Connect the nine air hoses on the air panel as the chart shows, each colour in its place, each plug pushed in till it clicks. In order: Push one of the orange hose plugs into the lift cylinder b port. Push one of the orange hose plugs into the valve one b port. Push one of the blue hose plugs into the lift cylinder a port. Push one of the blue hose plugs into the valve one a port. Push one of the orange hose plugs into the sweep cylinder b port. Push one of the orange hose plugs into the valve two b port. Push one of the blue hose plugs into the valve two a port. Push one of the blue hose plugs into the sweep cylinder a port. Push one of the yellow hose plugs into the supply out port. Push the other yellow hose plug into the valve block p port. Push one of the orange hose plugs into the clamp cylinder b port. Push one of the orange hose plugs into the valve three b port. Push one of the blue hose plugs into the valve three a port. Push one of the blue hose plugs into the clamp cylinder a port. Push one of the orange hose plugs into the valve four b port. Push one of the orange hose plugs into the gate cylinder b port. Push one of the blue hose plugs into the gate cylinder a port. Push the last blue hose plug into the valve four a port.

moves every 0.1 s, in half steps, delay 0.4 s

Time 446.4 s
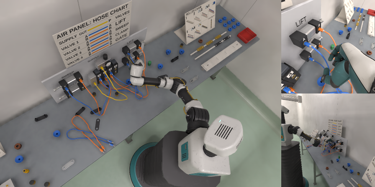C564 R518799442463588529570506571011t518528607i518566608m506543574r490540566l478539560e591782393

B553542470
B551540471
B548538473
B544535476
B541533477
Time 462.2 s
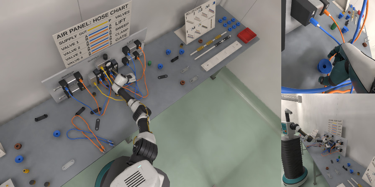C564 R516852441499600508573495568042t515507625i515586626m506543574r490540566l479539560e534792347

hold
hold
hold
R502494497
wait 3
R499496497
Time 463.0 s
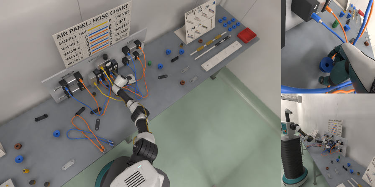C564 R516854441499600509574495568042t515507625i515586626m506543574r490540566l479539560e533792347

R498496499
hold
Rr500499499
hold
hold
Rt500504500i500497500r500501500
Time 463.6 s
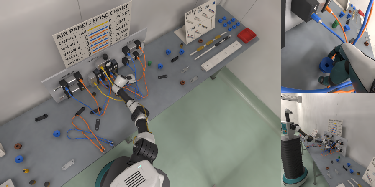C564 R516854442499600509574495568042t515507625i515586626m506543574r490540566l479539560e533792347

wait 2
Rt500503500i500497500
Rt500503500i500497500
Rt500503500i500496500
Rt500503500i500495500
Rt500503500i500495500
Rt500504500i500495500
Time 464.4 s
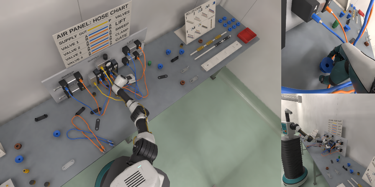C564 R516854442499600509574495568035t515512625i515581626m506543574r490540566l479539560e533792347

Rt500504500i500494500
Rt500504500i500494500
Rt500504500i500493500
Rt500505500i500496500
Rt500504499i500494499
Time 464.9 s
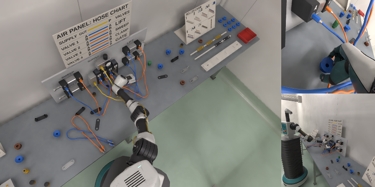C564 R516854442499600509574495568027t515517625i515574626m506543574r490540566l479539560e533792347

Rt501510498i501489497m500500498r500500498l500500498
Rt501514497i502484496m500500497r500500497l501500497
Rm500500497
Ri501486497m500500497r500500497l501501497
Rm500500497r500500497
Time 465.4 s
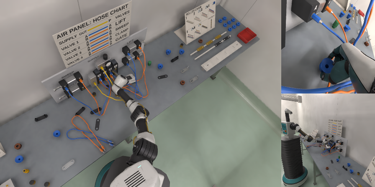C564 R516854442499600509574495568023t515518624i515570626m506543573r490540565l478539559e533792347

Rm500500497l500500498
Rm500500497r500500497l500500498
hold
Rm500500497r500501497l500501498
hold
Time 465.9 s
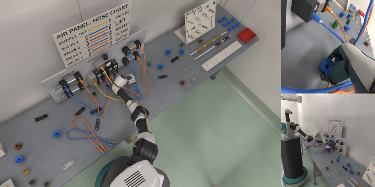C564 R516854442499600509574495568022t515519624i515570626m506544569r490540560l479540555e533792347

Rm500500497l500501498
hold
R503494492m500501498r500501499l500501498
R507492490
R513492485
R518492481m500501499r499501499
R521494476
R522496474
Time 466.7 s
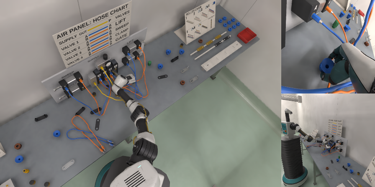C564 R516854441499600509573495568023t515519624i514570626m507544563r490542557l478542551e534792347

R522496474
R517498478
hold
R499500497
hold
